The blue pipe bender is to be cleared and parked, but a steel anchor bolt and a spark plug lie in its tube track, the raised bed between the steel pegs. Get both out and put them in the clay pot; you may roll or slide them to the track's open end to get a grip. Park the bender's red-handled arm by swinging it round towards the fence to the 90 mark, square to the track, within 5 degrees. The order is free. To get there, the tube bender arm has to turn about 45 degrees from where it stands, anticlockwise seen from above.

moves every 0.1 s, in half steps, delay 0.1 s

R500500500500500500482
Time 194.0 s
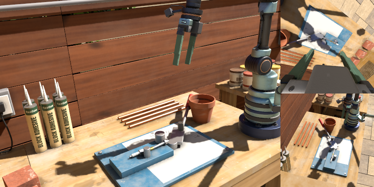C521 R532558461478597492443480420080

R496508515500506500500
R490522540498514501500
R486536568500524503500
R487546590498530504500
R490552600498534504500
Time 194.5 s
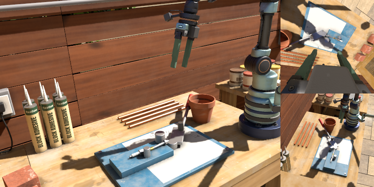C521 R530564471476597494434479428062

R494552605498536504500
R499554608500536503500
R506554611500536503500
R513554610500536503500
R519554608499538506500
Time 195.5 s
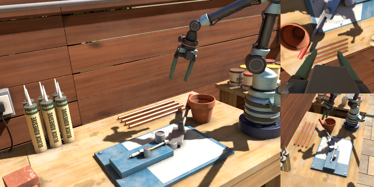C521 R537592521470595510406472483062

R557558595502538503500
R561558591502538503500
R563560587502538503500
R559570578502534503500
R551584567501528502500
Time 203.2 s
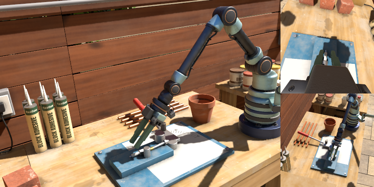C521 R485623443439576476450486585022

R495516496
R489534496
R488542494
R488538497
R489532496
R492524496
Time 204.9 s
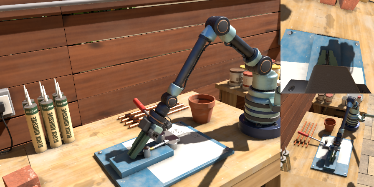C521 R482634441439575476449486585009

R514424515500502500500
R525412526502504499500
R539416546500506497500
R555432563502508496500
R568458577502512493500
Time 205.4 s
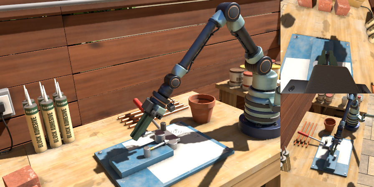C521 R487616447439576478451486586009

R574478585503514490500
R577494589503514488500
R579502591504516485500
R579506591504518482500
R580504593504518479500
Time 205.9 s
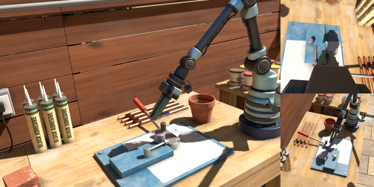C521 R506610467443581486460488591009

R581504594503520478500
R581504594503522478500
R581506594502526473500
R581506594501526472500
R580504590501528472500
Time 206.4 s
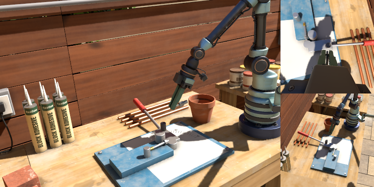C521 R526611490458591498476491597009

R577502585498528471500
R573502580497530472500
R571502577497530472500
R567502572494530472500
R563502567492530473500
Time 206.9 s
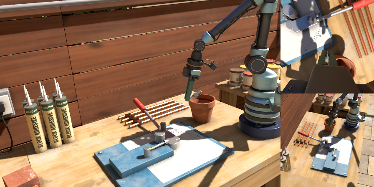C521 R545611510481598504500496600009

R557502559492528476500
R547502550493524480500
R536500538494518485500
R528500527494514489500
R514500515497508492500
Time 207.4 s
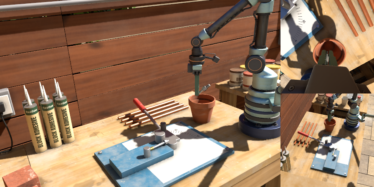C521 R558611523501600500521500598009

hold
R500500500
hold
R500504500
R497526500
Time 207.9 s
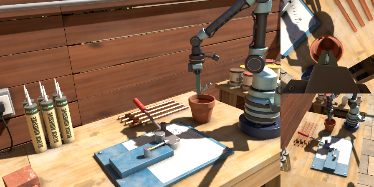C521 R560611525504600498525501597009

R497554500
R499582498
R499596498
R499592498501498502500
R499578498
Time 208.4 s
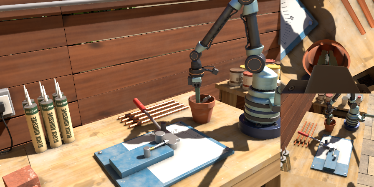C521 R560629525504600498525501597009

R498560501
R498542501500500500511
R498522501
hold
hold
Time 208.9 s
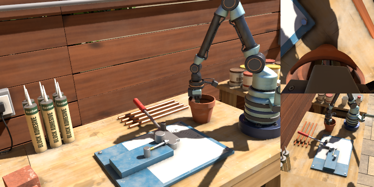C521 R559641525504600498524501597020

hold
hold
hold
R502472499
R500442500
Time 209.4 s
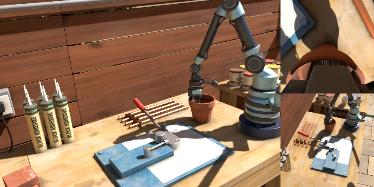C521 R560641525504600498524501597020

R500414500
R499398498
R493390490501496502500
R483396480502492506500
R468424461505482514500
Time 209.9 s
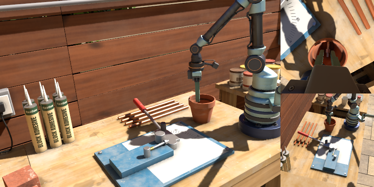C521 R558617524502600499522501597020

R452456443507474520500
R444486432507470522500
R440506427506470525504
R438514421505472526500
R435516417503472528500
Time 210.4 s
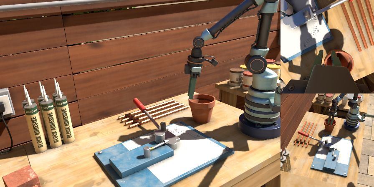C521 R546610509483599503500497600024

R433516411502474529500
R430516407498474531500
R429516403497476532500
R427518400495476534500
R427516397492478533500
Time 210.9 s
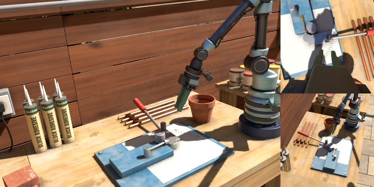C521 R529614487459591497479494597024

R427516397491480532500
R427516397490482533500
R430518400488484531500
R437520410489486528500
R445524424490488523500
